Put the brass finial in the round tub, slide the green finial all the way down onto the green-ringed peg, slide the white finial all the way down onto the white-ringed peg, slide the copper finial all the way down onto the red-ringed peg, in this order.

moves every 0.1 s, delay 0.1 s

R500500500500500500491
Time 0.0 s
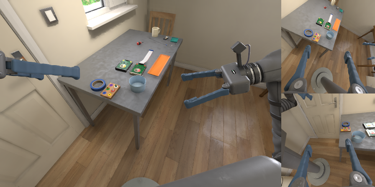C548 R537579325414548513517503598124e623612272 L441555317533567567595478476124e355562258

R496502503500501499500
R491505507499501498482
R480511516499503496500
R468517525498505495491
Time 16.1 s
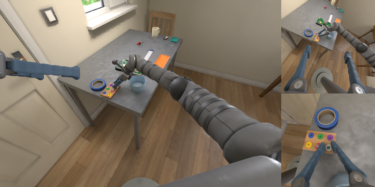C548 R452650404441581507512500599010e540587333 L441555317533567567595478476124e355562258

hold
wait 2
R500498500
R500495500
R500490500
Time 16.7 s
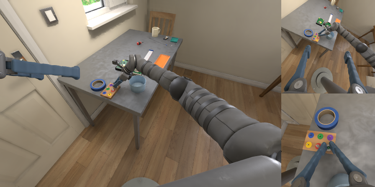C548 R452650404441580507512500599009e540587333 L441555317533567567595478476124e355562258

R499486500
R497483499
R492483497
R485487494
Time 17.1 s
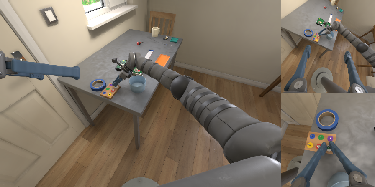C548 R451646404441580507512500599009e541585334 L441555317533567567595478476124e355562258

R477492491
R471496488
R469500488
R475504490
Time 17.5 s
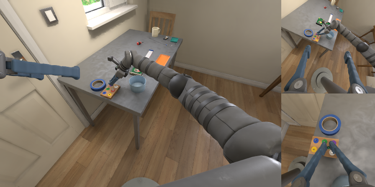C548 R444643401441581507512500599009e536584334 L441555317533567567595478476124e355562258

R481507493
R489508496
R495507498
hold
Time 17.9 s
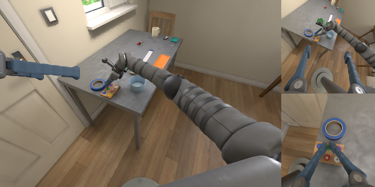C548 R438645399441581507512500599009e532584332 L441555317533567567595478476124e355562258

hold
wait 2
R500501500
R500502500
R500504500
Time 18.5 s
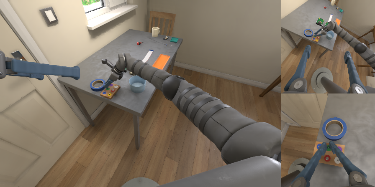C548 R438646399441580507512500599009e531584332 L441555317533567567595478476124e355562258

R499506499500499501500
R500507499
R500508500
R500508500
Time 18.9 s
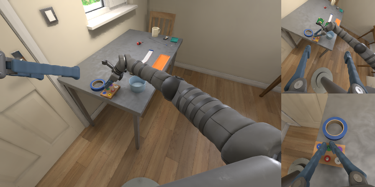C548 R438648399440580507511500599009e531585332 L441555317533567567595478476124e355562258

R500508500
R500507500
R500505501
R500503501
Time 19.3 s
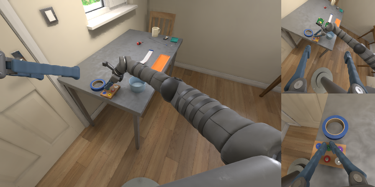C548 R438650399440580507511500599009e530586331 L441555317533567567595478476124e355562258

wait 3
R500501500500500500514
hold
hold
R500500500
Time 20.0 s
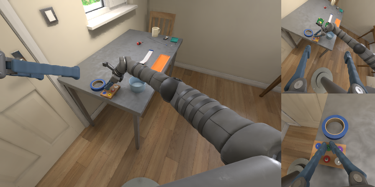C548 R438651399440580507511500599010e529586331 L441555317533567567595478476124e355562258

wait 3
R500500500
hold
hold
R500497500
R500493500
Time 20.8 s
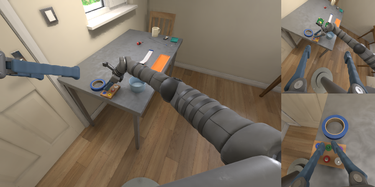C548 R438651399440580507511500599023e530586331 L441555317533567567595478476124e355562258

R500486500
R501481500e508497503
R505479498
R509481496
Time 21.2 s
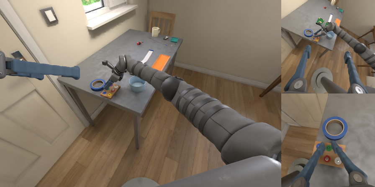C548 R438646399440580507511500599023e532585332 L441555317533567567595478476124e355562258

R516486493500501499500
R522492491
R523499490
R520503491
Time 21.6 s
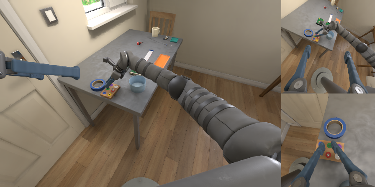C548 R443642397441580508512499599023e543587334 L441555317533567567595477476124e355562258

R513505493
R507504496
hold
R501501500
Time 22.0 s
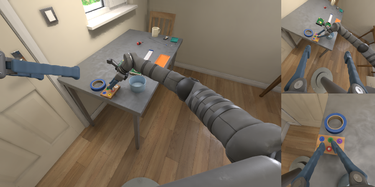C548 R447643395441580508512500599023e547589334 L441555317533567567595477476124e355562258

hold
R501500500500501500500
R500500500
hold
hold
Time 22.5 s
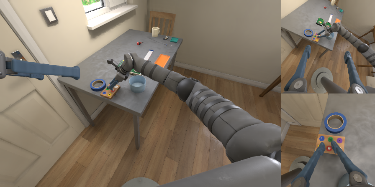C548 R448643395441580508513500599023e548589334 L441555317533567567595478476124e355562258

hold
R500503500
R500506500
R500511500
R500515500
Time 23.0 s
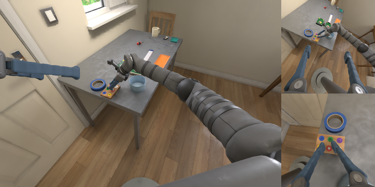C548 R448645395441580508513500599023e547589333 L441555317533567567595478476124e355562258

R500516500
R501515500
R500510500
R500506500
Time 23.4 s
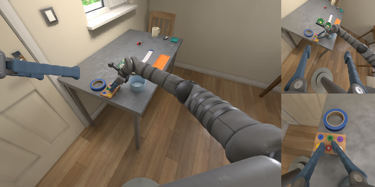C548 R448649395441580508513500599023e547591332 L441555317533567567595478476124e355562258

hold
R500502500
hold
R500501500500500500477
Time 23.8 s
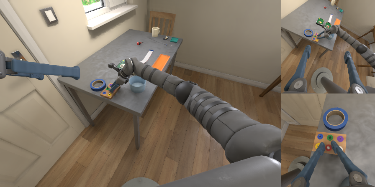C548 R448650395441580508513500599023e546592332 L441555317533567567595478476124e355562258

R500500500
hold
hold
hold
hold
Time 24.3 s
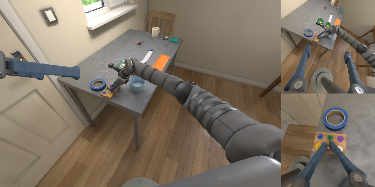C548 R448650395441580508513500599009e546592332 L441555317533567567595478476124e355562258

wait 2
R500498500
R500496500
R500492500
R500488500
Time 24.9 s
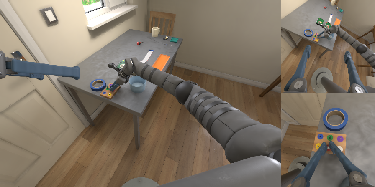C548 R448649395441580508513500599009e547591332 L441555317533567567595478476124e355562258

R500485501
R501484504
R504486510
R508490516
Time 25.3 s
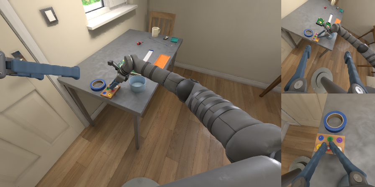C548 R448645396441580508513500599009e547589333 L441555317533567567595478476124e355562258

R509495521
R510499523
R508504519
R506507513
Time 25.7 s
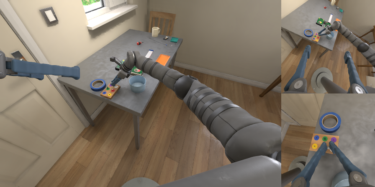C548 R451644403441580508513500599009e544586334 L441555317532567567595478476124e355562258

R503507507
R501506503
hold
R501503501
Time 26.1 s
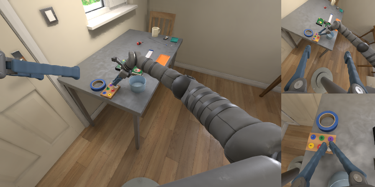C548 R452646404441580508513500599009e542586334 L441555317533567567595478476124e355562258

hold
hold
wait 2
R500502500
R500504500
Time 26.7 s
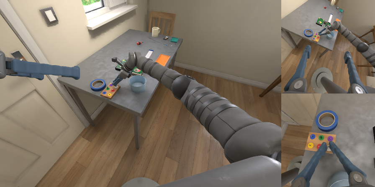C548 R452646404441580508513500599009e542586334 L441555317533567567595478476124e355562258

R500506500
R500507500
R500507500
R500508500
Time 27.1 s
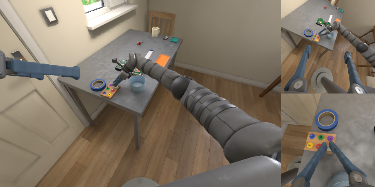C548 R452648404441580508513500599009e541586334 L441555317533567567595478476124e355562258

R500508500
R500507500
R499505500
hold
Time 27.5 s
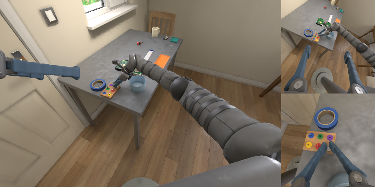C548 R452650405441580508513500599009e540587333 L441555317533567567595478476124e355562258

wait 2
R500501500499500499514
hold
R500500500
R500500500500500500500
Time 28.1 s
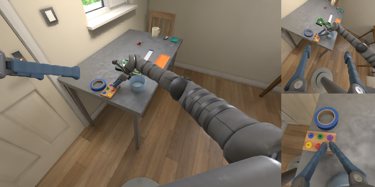C548 R452650405442581507513500599009e539586333 L441555317533567567595478476124e355562258

hold
hold
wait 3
R500497500
R500493500
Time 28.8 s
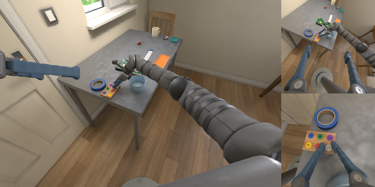C548 R452650405442581508513500599023e539587333 L441555317533567567595478476124e355562258

R500486500
R501480500500501500485
R506475501499506498500
R512473501497514495477
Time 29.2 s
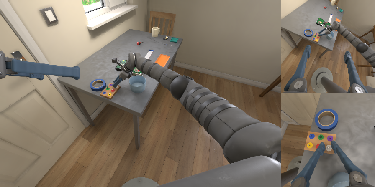C548 R452646405442581508514500599023e542585334 L441555317533567567595478476124e355562258

R523473502493526491500e527489507
R532475502490537488500e526485507
R541479503487545486500e521481507
R546484504485550486500e513478507
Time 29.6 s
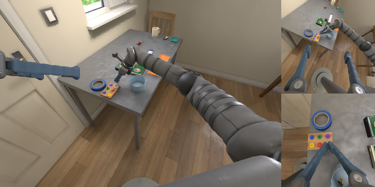C548 R459638405454587517542505591000e551581337 L441555317533567567595477476124e355562258

R550492503482552488500
R551498502481552490500
R551502502480551493500
R547504501480548495500
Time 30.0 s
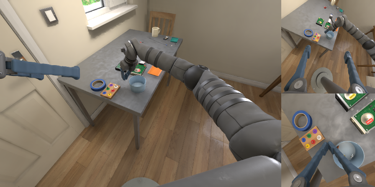C548 R475635406476595519584511553000e553575338 L441555317533567567595477476124e355562258

R538504501484539497500
R527503500488529498500
R516502500493517499500
R508501500
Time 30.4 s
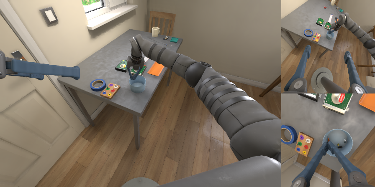C548 R487636406485598511598514511000e554573339 L441555317533567567595478476124e355562258

hold
hold
hold
hold
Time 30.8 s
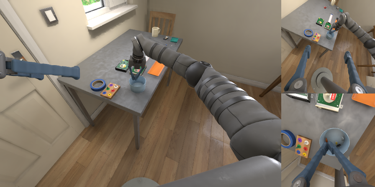C548 R488636406486599509599514506000e554573339 L441555317533567567595478476124e355562258

R498507500498500501500
R496515499496500502500
R493528499494500504500
R491536498492500505500
R491539499493501504500
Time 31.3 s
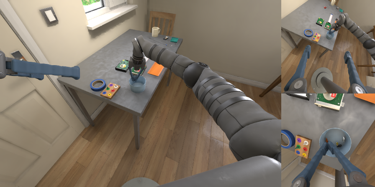C548 R487642406483598505598517506000e549576338 L441555317532567567595478476124e355562258

R492534499495501503500
R494527499497500502500
R496519500499500501500
R497512500
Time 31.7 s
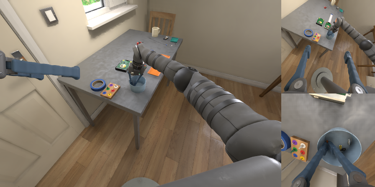C548 R484652406480598499598520504000e541579336 L441555317532567567595478476124e355562258

R498508500
R499505500
R501503500
R504502500
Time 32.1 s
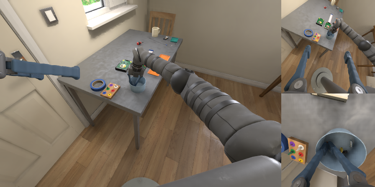C548 R484655406479598499598521504000e540579336 L441555317533567567595478476124e355562258

R507502500
R510502501
R512502501
R509500501
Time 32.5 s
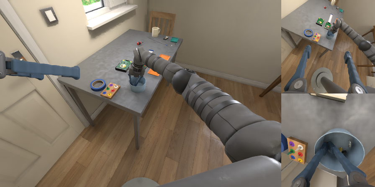C548 R486655406479598499598521504000e543580336 L441555317533567567595478476124e355562258

R504497500
R497496500
R491497499
R489500499
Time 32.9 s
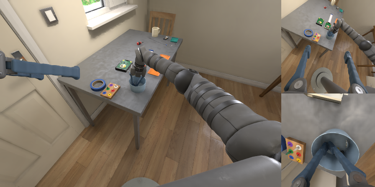C548 R487654406480598499598521504000e543580336 L441555317533567567595478476124e355562258

R491503499
R494505500
R497506500
R499506500
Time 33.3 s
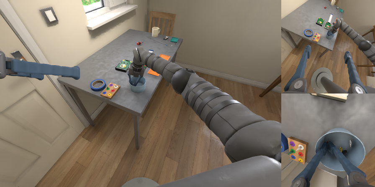C548 R484655406480598499598520504000e540579336 L441555317533567567595478476124e355562258

R500505500
R502504500
R505503500
R509502500
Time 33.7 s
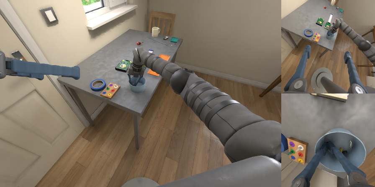C548 R484655406479598499598521504000e540579336 L441555317533567567595478476124e355562258

R512501500
R515501501
R515501500
R512499500
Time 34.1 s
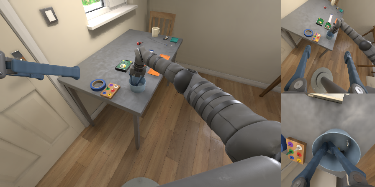C548 R487655406479598499598521504000e545580336 L441555317533567567595478476124e355562258

R508496500500500500514
R503494500502500498500
R500493501504500496528
R498493501506501493500e503501500
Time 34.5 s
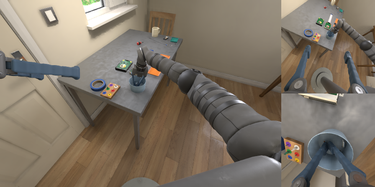C548 R490654406480598500598520504000e548580337 L441555317533567567595477476124e355562258

R497493501508501491500
R496493501508501491500
R497494501507501492500
R498496501505501495500
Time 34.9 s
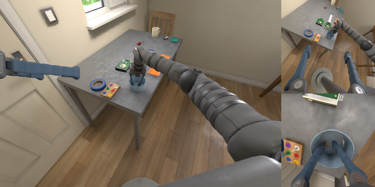C548 R489651406489599508599510504028e549580337 L441555317533567567595478476124e355562258

hold
hold
hold
hold
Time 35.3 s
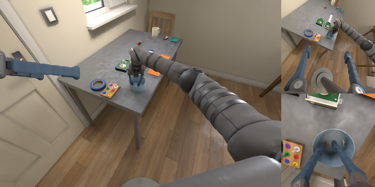C548 R489651407493599512600507504028e549580337 L441555317533567567595478476124e355562258

hold
hold
hold
hold
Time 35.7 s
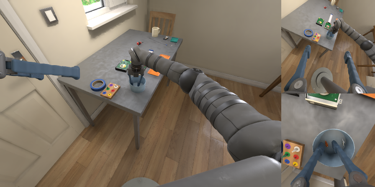C548 R489651407493599512600507504028e549580337 L441555317533567567595478476124e355562258

hold
hold
hold
R499500500500498500495
R498501501501496501492
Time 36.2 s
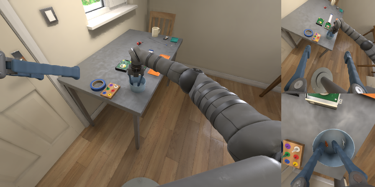C548 R489651407493599512600507504028e549580337 L441555317533567567595478476124e355562258

R496503502501492502500
R495505502502489503500
R495507502502489503500
R496509502502491502500
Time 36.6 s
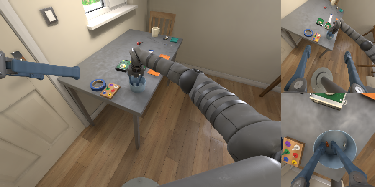C548 R487652407489599512599509515020e549581336 L441555317533567567595478476124e355562258

R499510502504495500500
R501509502506498498500
R503507501509499496500
R504504501511500496500
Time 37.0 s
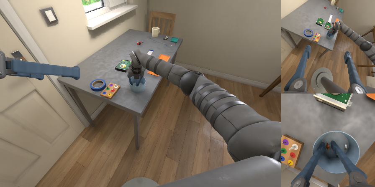C548 R487655408490598517598507519020e551583336 L441555317533567567595478476124e355562258

R504503501511500496500e516501500
R504503501509500496500e513498501
R503503501e507495502
R501503500503500499500e503496501
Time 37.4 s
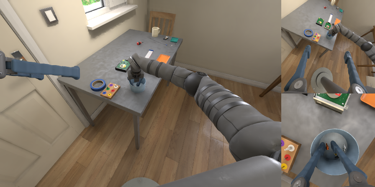C548 R488656408494596528598500520020e555583336 L441555317533567567595477476124e355562258

Re502497501
R501503500
hold
R501503500500500499490
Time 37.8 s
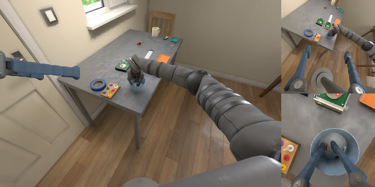C548 R488656408494596529598500520020e556582336 L441555317533567567595478476124e355562258

hold
hold
hold
hold
R500502500
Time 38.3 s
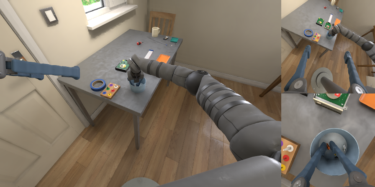C548 R489656408495596529598500520011e556582336 L441555317533567567595478476124e355562259

R500502500500500500497
hold
hold
hold
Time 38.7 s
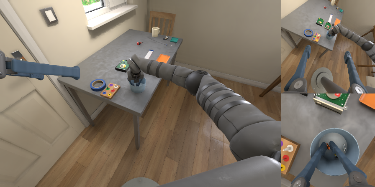C548 R489656408495596529598500520011e556582336 L441555317533567567595478476124e355562258

hold
hold
hold
hold
